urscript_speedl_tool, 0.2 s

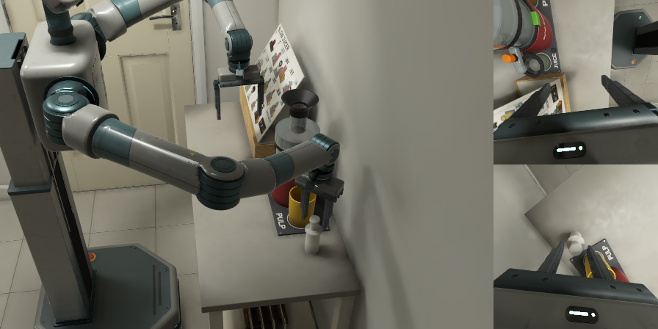R 203 1112 1112, 0 100 0, -83 0 56, 58. L -23 998 1501, 0 100 0, -98 0 -19, 128. Base. Camera 1242, 0 63 78, 100 0 0

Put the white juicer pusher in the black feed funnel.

speedl(in_tool([-0.004, 0.001, 0.001, 0.00, 0.00, 0.00]), a=5) # right
rq_move(220) # right
speedl(in_tool([0.000, 0.000, 0.000, 0.00, 0.00, 0.00]), a=5) # left
rq_move(0) # left
set_base([0.000, 0.000, 0.00])
